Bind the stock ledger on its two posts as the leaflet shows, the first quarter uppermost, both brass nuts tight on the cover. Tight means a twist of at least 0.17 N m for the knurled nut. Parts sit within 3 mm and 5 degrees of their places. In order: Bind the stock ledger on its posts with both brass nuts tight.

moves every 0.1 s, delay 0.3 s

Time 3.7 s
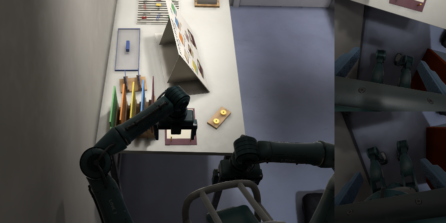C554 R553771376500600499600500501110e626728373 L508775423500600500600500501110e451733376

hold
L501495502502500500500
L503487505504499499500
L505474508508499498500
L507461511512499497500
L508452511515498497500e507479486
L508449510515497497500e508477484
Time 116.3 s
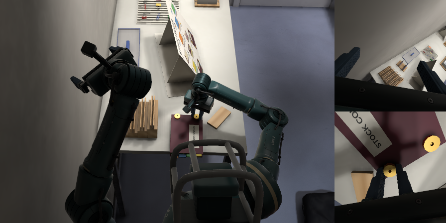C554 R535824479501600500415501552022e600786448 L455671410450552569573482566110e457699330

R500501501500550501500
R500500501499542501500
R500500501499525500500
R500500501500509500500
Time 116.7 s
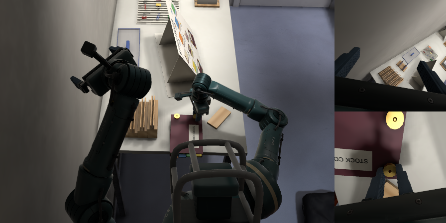C554 R535824479500600500481500598022e600787448 L455671410450552569573482566110e457699330

hold
hold
R500501501500483500516
R500501501501465500500
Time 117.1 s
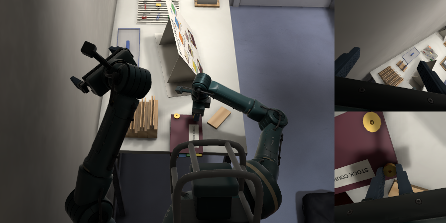C554 R535824479500600500512500599022e600787448 L455671410450552569573482566110e457699330

R500500500501452500500
R500500499501445500500
R500500499501443499500
R500500500501442499500
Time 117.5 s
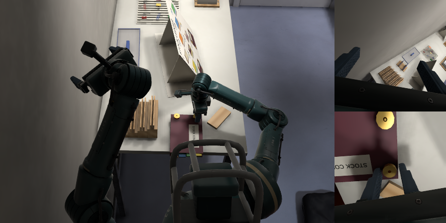C554 R535824479500600500478499598038e600787448 L455671410450552569573482566110e457699330

R500500500501442499500
R500500500500442500500
R500500500500442500500
R500500501501442500500
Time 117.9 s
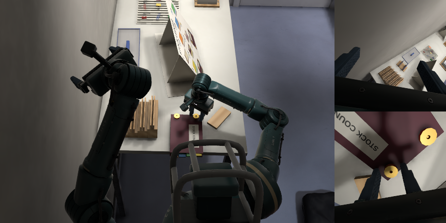C554 R535824479500600500418500557038e600786448 L455671410450552569573482566110e457699330

R500500500501442500500
R500500500501442500500
R500500500501442499500
R500500500501442499500
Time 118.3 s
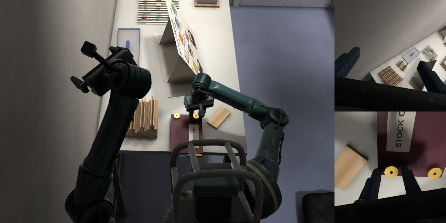C554 R535824479500600500407500464038e600786448 L455671410450552569573482566110e457699330

R500500500501442500500
R500500500500442500500
R500500500501442499500
R499500500501442499500
